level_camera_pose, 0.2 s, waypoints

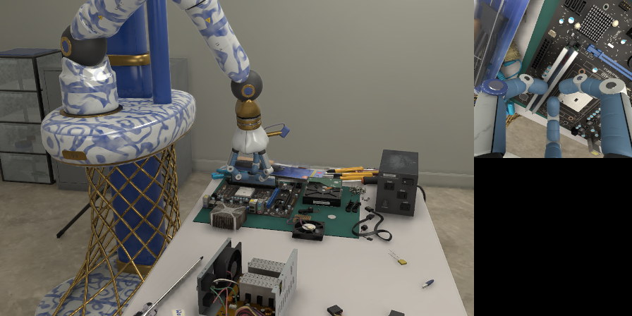R 34 466 1170, 6 98 18, -28 18 -94, 18, tips 0 -17 133, 15 9 133, -15 9 132. Camera 497, 0 33 94, 100 1 0
R509616543506598518472518406018t500500500i500500500m500500500

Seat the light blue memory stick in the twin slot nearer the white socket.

R509617543506598518472518406016t500503500i498499500m502498500
